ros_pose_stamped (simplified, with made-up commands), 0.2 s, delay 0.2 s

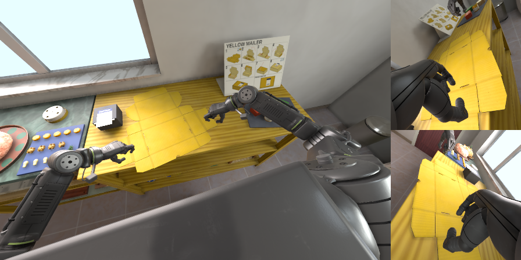R 445 -207 114, -2 16 -99, 35 92 14, 16, tips 14 19 90, 14 59 91, 5 37 62, -9 34 56, -18 33 50. L 399 199 88, 2 -17 -98, -51 84 -16, 16, tips 13 -20 91, 14 -60 92, 5 -37 62, -8 -34 56, -18 -33 50. Base. Head -17 58. Camera 118 -20 631, 50 -15 -85, -29 -96 0
right_pose: {position: {x: 0.4454, y: -0.2073, z: 0.1142}, orientation: {x: -0.178, y: -0.981, z: -0.077, w: 0.024}}
right_gripper: {position: 0.0162}
right_thumb: {thumb_x: 0.0141, thumb_y: 0.0192, thumb_z: 0.0901}
right_index: {index_x: 0.0141, index_y: 0.0594, index_z: 0.0914}
right_middle: {middle_x: 0.0051, middle_y: 0.0366, middle_z: 0.0623}
right_ring: {ring_x: -0.0085, ring_y: 0.0336, ring_z: 0.0558}
right_little: {little_x: -0.0180, little_y: 0.0329, little_z: 0.0503}
left_pose: {position: {x: 0.3989, y: 0.1988, z: 0.0880}, orientation: {x: 0.267, y: -0.960, z: 0.088, w: 0.012}}
left_gripper: {position: 0.0160}
left_thumb: {thumb_x: 0.0135, thumb_y: -0.0196, thumb_z: 0.0909}
left_index: {index_x: 0.0140, index_y: -0.0597, index_z: 0.0916}
left_middle: {middle_x: 0.0050, middle_y: -0.0366, middle_z: 0.0623}
left_ring: {ring_x: -0.0083, ring_y: -0.0338, ring_z: 0.0555}
left_little: {little_x: -0.0182, little_y: -0.0329, little_z: 0.0503}
base: {forward: 0.0000, left: 0.0000, turn_left: 0.000}
head: {pan: -0.296, tilt: 1.013}

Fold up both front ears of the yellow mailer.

right_pose: {position: {x: 0.4553, y: -0.1895, z: 0.0878}, orientation: {x: -0.110, y: -0.990, z: -0.083, w: 0.025}}
right_index: {index_x: 0.0144, index_y: 0.0587, index_z: 0.0915}
right_middle: {middle_x: 0.0051, middle_y: 0.0367, middle_z: 0.0629}
right_ring: {ring_x: -0.0086, ring_y: 0.0344, ring_z: 0.0558}
right_little: {little_x: -0.0172, little_y: 0.0329, little_z: 0.0503}
left_pose: {position: {x: 0.3990, y: 0.1988, z: 0.0879}, orientation: {x: 0.267, y: -0.960, z: 0.088, w: 0.012}}
left_gripper: {position: 0.0166}
left_thumb: {thumb_x: 0.0135, thumb_y: -0.0195, thumb_z: 0.0909}
left_index: {index_x: 0.0140, index_y: -0.0598, index_z: 0.0916}
left_middle: {middle_x: 0.0050, middle_y: -0.0367, middle_z: 0.0618}
left_ring: {ring_x: -0.0084, ring_y: -0.0340, ring_z: 0.0561}
left_little: {little_x: -0.0179, little_y: -0.0321, little_z: 0.0499}
base: {forward: 0.0000, left: 0.0002, turn_left: 0.000}
head: {pan: -0.298, tilt: 1.011}
